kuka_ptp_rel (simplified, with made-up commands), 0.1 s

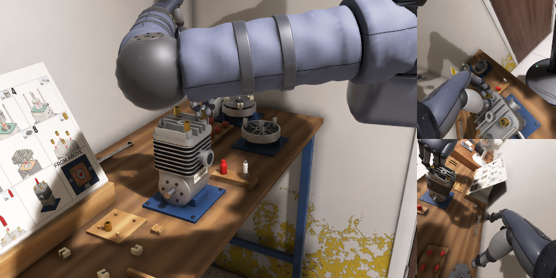R joints 107 57 -112 75 130 -61 -54, 601 -326 1093, 0 0 -100, 48 88 0, 96, tips 15 -12 123, 24 104 125, 7 106 125, -10 40 66, -21 39 59. L joints 82 22 -88 95 110 -63 -50, 429 -48 1019, 0 0 -100, 44 90 0, 6, tips 15 -36 124, 24 -57 126, 6 -58 125, -10 -43 56, -22 -42 50. Torso joints 756. Base. Camera 176 841 1380, 24 -88 -42, -97 -25 -1

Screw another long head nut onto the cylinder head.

L: PTP_REL {A1 -0.12, A2 -3.95, A3 0.65, A4 -5.36, A5 1.69, A6 -8.20, A7 -11.44}
L: GRIP(0.0)
L: SET_thumb({thumb_x -0.1, thumb_y 1.0, thumb_z 1.1})
L: SET_middle({middle_x -0.2, middle_y -1.2, middle_z 0.1})
